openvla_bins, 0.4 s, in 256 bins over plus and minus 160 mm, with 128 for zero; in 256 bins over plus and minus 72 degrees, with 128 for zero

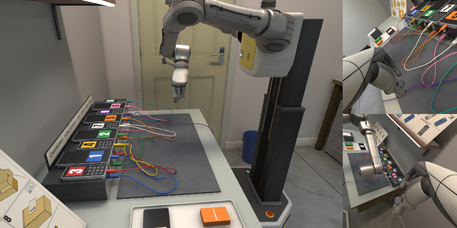R 23 -562 1158, 13 95 30, -71 29 -64, 12, tips 16 31 122, 18 71 124, 7 47 80, -11 44 71. L 21 -61 1010, -3 91 42, 7 -41 91, 3, tips 17 -37 122, 19 -65 123, 7 -47 80, -11 -44 71. Base. Camera 487, 0 -91 -41

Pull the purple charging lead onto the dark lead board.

128 128 128 128 128 128 29 128 128 128 128 128 128 128 128 128 128 128 128 204 144 119 125 137 132 10 128 129 128 128 128 129 128 128 128 128 128 128 128 128 128
